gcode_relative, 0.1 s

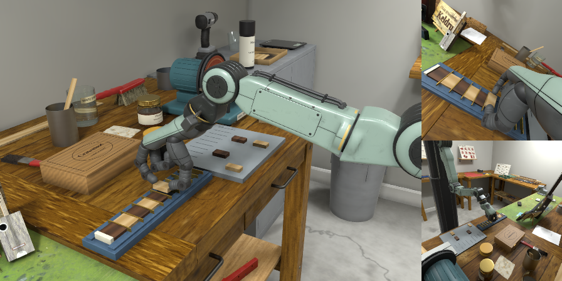R 645 113 36, -1 13 -99, 100 5 0, 19, tips 23 30 129, 23 81 131, 8 54 75, -13 52 67. Base. Camera 151 649 463, 52 -75 -41, -83 -56 -2

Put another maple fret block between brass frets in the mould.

G91 G1 X-0.9 Y-0.6 Z0.0 A1.0 B0.1 C0.0 S3.6
